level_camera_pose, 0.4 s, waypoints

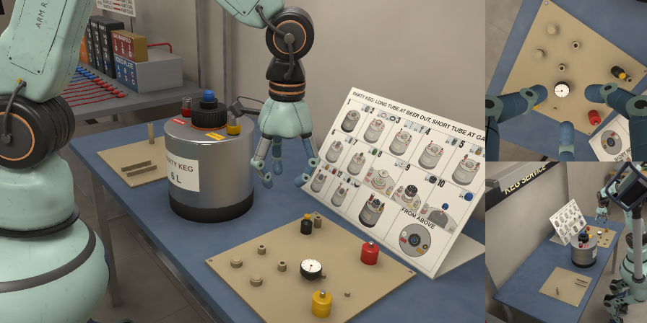R 73 352 673, -1 100 2, 79 -1 61, 46, tips 0 -31 146, 27 15 146, -27 16 147. Base. Camera 556, 0 43 90, 100 -1 0
R518588418499600502579499561046t500500500i500500500m500500500 B500500500

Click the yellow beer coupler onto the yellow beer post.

R528601401500600501515499599046i500499500
